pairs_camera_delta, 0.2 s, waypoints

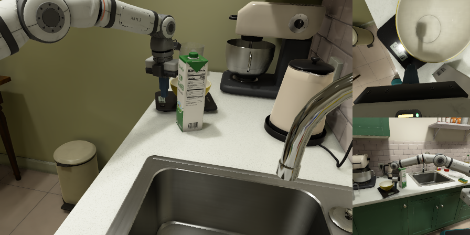R -41 -83 923, 2 87 49, 90 20 -39, 0. Camera 1329, 4 -89 -46

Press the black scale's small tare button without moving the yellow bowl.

position x=-1 y=+1 z=+1 grip=+1
